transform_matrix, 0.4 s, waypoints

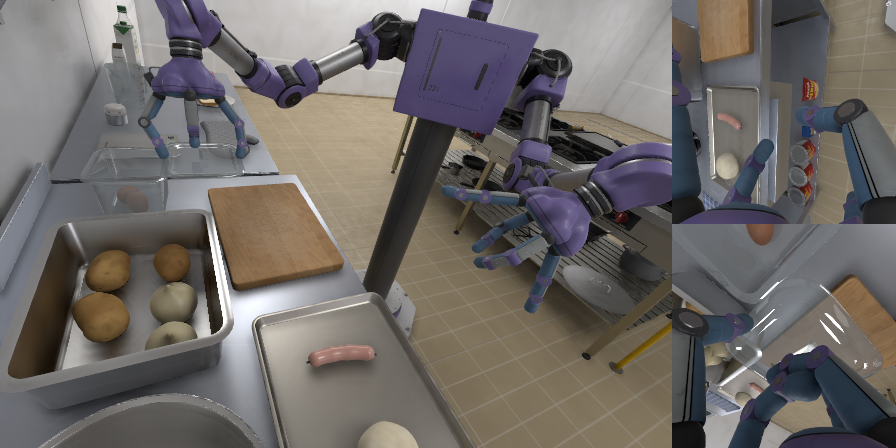R 674 -551 178, 28 20 -94, -56 83 1, 134, tips 0 -62 178, -14 0 153, 1 92 179, 25 0 113. L 709 82 150, 7 -60 -79, -97 13 -19, 45, tips 0 32 179, 143 0 160, 0 -32 179, -146 0 158. Camera 1248 -158 510, -81 -8 -58, -23 96 18
right matrix: -0.782 -0.557 0.278 0.674 -0.521 0.830 0.198 -0.551 -0.341 0.010 -0.940 0.178; gripper: 0.134; thumb: 0.000 -0.062 0.178; index: -0.014 0.000 0.153; middle: 0.001 0.092 0.179; ring: 0.025 0.000 0.113
left matrix: -0.222 -0.972 0.074 0.709 -0.786 0.134 -0.603 0.082 0.577 -0.192 -0.794 0.150; gripper: 0.045; thumb: 0.000 0.032 0.179; index: 0.143 0.000 0.160; middle: 0.000 -0.032 0.179; ring: -0.146 0.000 0.158

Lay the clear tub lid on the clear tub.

right matrix: -0.811 -0.516 0.277 0.702 -0.492 0.857 0.156 -0.678 -0.317 -0.010 -0.948 0.172; gripper: 0.119; thumb: 0.000 -0.047 0.175; index: -0.016 0.000 0.152; middle: 0.001 0.072 0.180; ring: 0.026 0.000 0.113
left matrix: -0.222 -0.972 0.073 0.709 -0.786 0.134 -0.604 0.082 0.577 -0.192 -0.794 0.150; gripper: 0.044; index: 0.146 0.000 0.157; middle: 0.000 -0.033 0.179; ring: -0.145 0.000 0.158
